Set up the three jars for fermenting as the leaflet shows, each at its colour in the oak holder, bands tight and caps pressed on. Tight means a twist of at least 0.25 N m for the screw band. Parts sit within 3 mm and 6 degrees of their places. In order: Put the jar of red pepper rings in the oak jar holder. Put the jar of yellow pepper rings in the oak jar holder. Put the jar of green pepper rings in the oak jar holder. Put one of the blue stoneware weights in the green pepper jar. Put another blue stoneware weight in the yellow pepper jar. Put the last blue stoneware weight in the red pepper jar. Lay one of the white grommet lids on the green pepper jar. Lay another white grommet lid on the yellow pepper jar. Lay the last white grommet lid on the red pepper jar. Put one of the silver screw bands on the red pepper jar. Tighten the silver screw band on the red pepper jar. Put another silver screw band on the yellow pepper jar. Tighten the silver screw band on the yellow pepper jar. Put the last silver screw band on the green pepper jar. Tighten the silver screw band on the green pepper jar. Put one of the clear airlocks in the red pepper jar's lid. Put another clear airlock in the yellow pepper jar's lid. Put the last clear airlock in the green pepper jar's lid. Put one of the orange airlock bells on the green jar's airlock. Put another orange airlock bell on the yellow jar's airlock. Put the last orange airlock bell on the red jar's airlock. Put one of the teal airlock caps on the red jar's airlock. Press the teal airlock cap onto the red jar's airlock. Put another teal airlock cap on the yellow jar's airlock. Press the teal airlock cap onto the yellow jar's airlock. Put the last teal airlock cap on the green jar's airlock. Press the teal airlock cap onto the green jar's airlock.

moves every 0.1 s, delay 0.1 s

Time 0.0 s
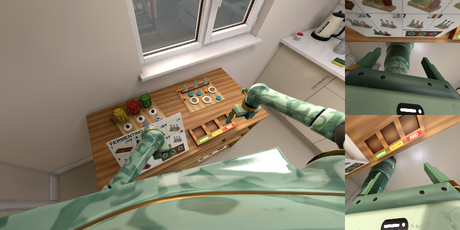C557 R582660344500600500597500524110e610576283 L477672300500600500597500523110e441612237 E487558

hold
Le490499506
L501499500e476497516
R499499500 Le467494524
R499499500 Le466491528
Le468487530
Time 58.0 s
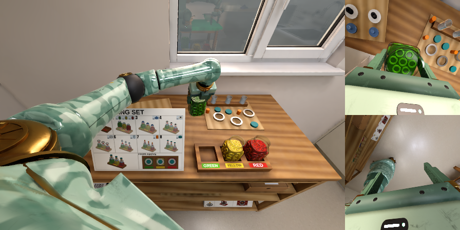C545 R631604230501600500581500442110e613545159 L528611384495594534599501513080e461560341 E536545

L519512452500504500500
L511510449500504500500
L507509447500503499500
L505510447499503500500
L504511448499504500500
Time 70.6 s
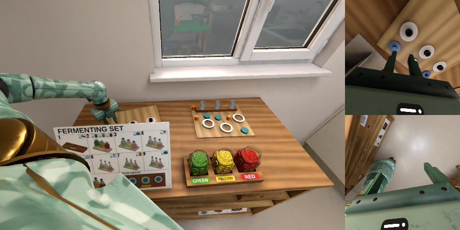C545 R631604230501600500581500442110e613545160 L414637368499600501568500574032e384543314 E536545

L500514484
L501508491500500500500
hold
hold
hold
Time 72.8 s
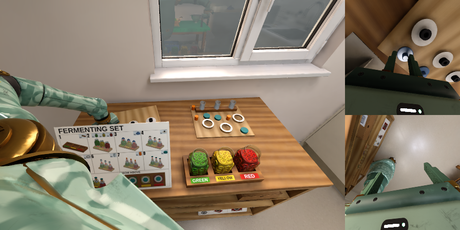C545 R631604230500600500581500442110e613545161 L412652363501600501566499575032e387544320 E536545

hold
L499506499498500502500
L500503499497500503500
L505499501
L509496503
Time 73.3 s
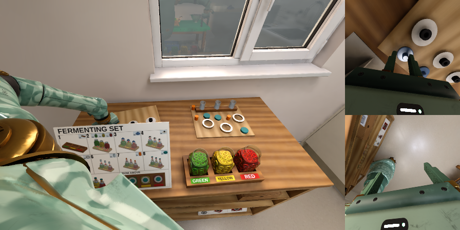C545 R631604230500600500581500442110e613545160 L413652362499600500566501575032e387544319 E536545

L509496503
hold
hold
hold
hold
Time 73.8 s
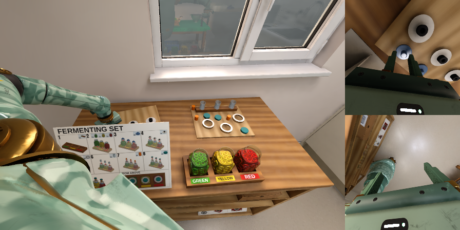C545 R631604230501600500581500442110e613545160 L415651363499600499566502575032e389544320 E536545

hold
hold
L501503501500500499500
L503506502501500498500
L503508501
L501508501e504505501
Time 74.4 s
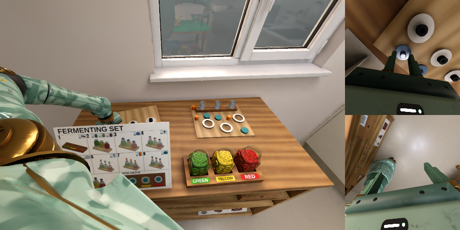C545 R631604230501600500581500442110e613545160 L416653363500600500566500575032e389545321 E536545

L500505500
hold
hold
hold
L500500500500500500476
hold
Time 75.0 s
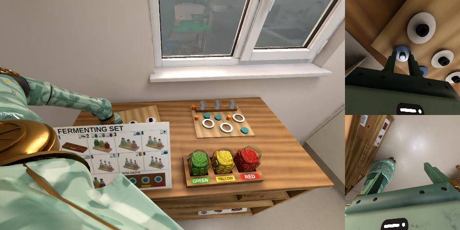C545 R631604230501600500581500442110e613545160 L416655363500600500566500575032e390546321 E536545

hold
hold
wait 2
L501485506
L505471512500501500500
L519466515500504500500
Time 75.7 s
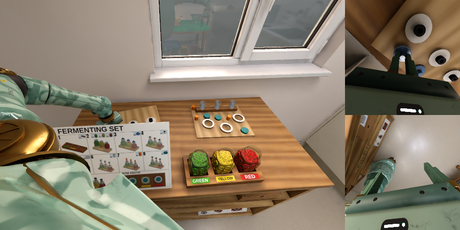C545 R631604230501600500581500442110e613545159 L417651365500600500566500575017e390545321 E536545

L534469514500507500500
L547476512500508500500
L552484508500508500500
L554488505500508500500
L555489503500508500500
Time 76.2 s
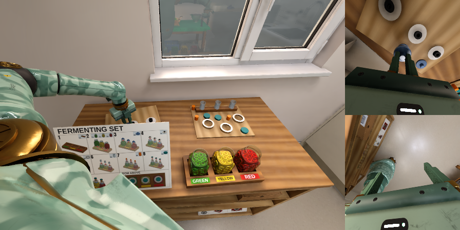C545 R631604230501600500581500442110e613545160 L438638371500600500575500566017e394544325 E536545

L556489503500508500500e533499524
L555489504500508500500
L555489504500508499500
L555490503500508499500
L554489504500508500500
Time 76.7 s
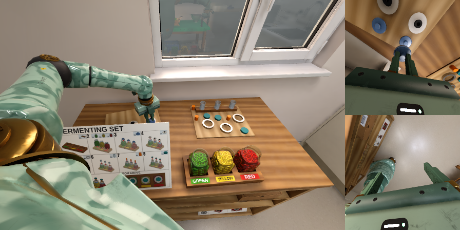C545 R631604230501600500581500442110e613545160 L468633373500600500584500554017e411545337 E536545

L554489503500508500500
L555489501500508499500
L555488498501509499500e543496510
L553487493501509500500
L551486486500508500500
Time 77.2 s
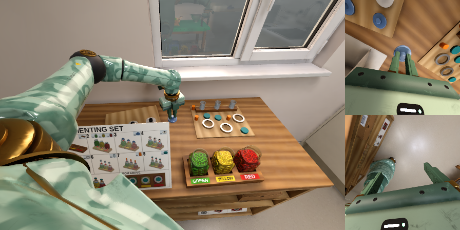C545 R631604230501600500581500442110e613545160 L497627373500600500591500540017e434544344 E536545

L546486476500508500500
L541486467500508499500
L531486458500508499500
L522487452500508500500
L513488448500508500500
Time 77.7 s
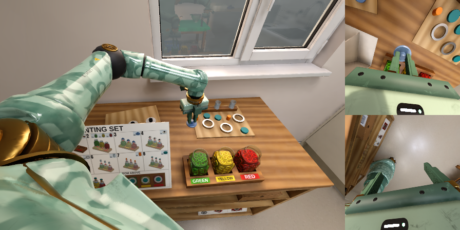C545 R631604230500600500581500442110e613545160 L519619357501600500596499527017e450541345 E536545

L508489445499508500500
L504489445499508500500
L503491446499508501500
L503494451499507501500
L502499459499506500500
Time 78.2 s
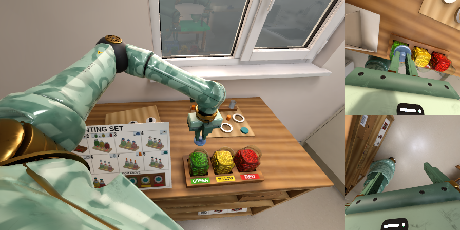C545 R631604230500600500581500442110e613545160 L523614329500600500599500512017e455536345 E536545

L501507473
L500513487500502500500
L500510496
L500504499
hold
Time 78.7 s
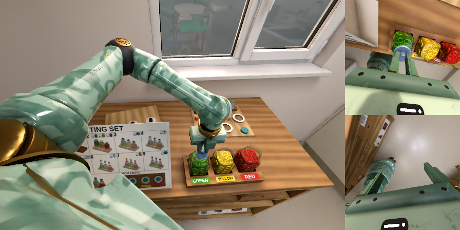C545 R631604230500600500581500442110e613545160 L523618319500600500600500507017e460537344 E536545

hold
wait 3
L499502501
L498506502
L499513501
L499518500
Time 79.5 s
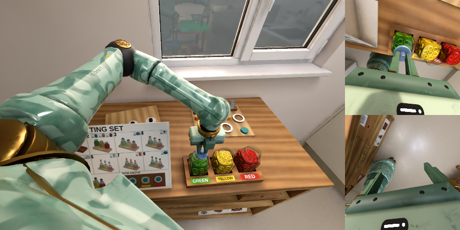C545 R631604230500600500581500442110e613545160 L523620319500600500600500507017e460538344 E536545

L500520500
L500519500
L500515500
L500510500
L500505500
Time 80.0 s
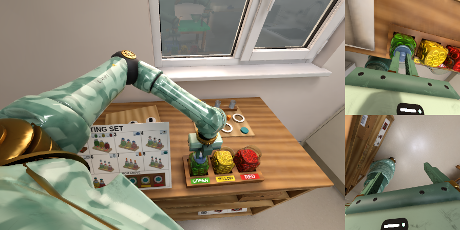C545 R631604230500600500581500442110e613545160 L523629319500600500600500507017e461545344 E536545

hold
hold
L499500500500499500510
L499500500500499500507
hold
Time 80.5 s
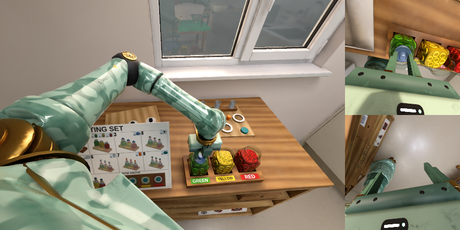C545 R631604230500600500581500442110e613545160 L523630319500600500600500508025e461545344 E536545

hold
L500497500
L500484501
L499473506500501500500
L498476524500504500500
L496485541500507500500
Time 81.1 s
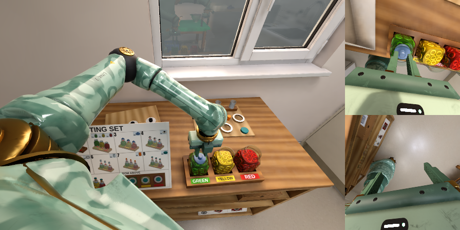C545 R631604230500600500581500442110e613545160 L523624321500600500600500507024e459542344 E536545

L495494552500509500500
L495498555500509500500
L495500554500509500500
L493500553500509500500
L487501553501509500500
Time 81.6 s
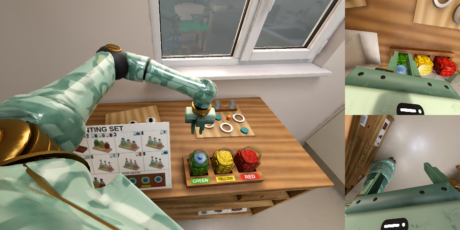C545 R631604230501600500581500442110e613545160 L521621346500600499600500492024e452542345 E536545

L481502550501509500500
L471504544501510500500
L463505538501510500500
L456506530501509500500
L452506523501509499500
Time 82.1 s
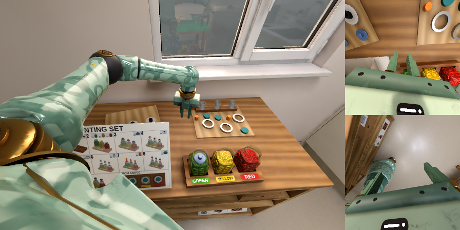C545 R631604230500600500581500442110e613545160 L508622371500600499597500475024e444546345 E536545

L449508515501509500500e462500495
L448508510501509500500
L447507506500509500500
L446507504500509500500
L446508503500509500500
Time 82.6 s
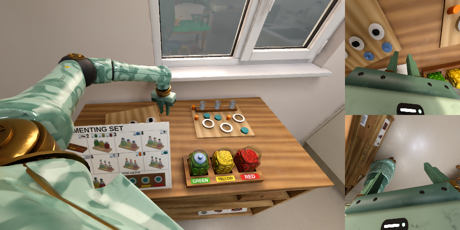C545 R631604230500600500581500442110e613545160 L482626380500600500591499459024e424546342 E536545

L446508502500509500500
L446508502500509501500
L447510501501509501500
L450514496501509500500
L455518489500508500500
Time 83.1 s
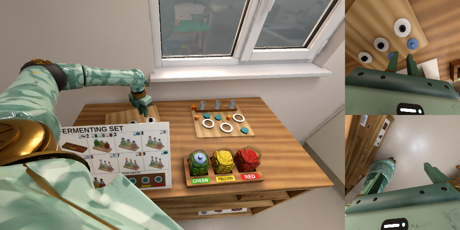C545 R631604230500600500581500442110e613545160 L453631381500600500583500444024e406547334 E536545

L469522482500507500500
L484524477500506500500
L495520479
L500514484
L501507491
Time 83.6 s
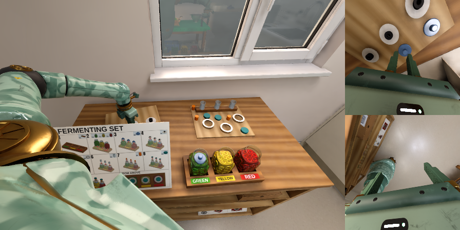C545 R631604230500600500581500442110e613545160 L439642372500600500576500435024e397548327 E536545

L500503496
hold
hold
hold
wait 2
L501508499500500500509
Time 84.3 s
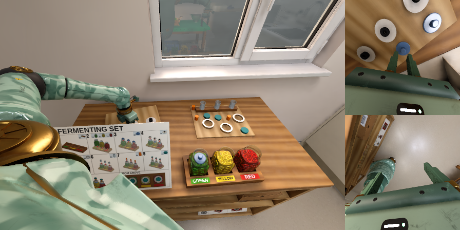C545 R631604230501600500581500442110e613545160 L439644370500600500576499435024e396548327 E536545

L501517498
L501520498
L500517498
L500513499
L499510500
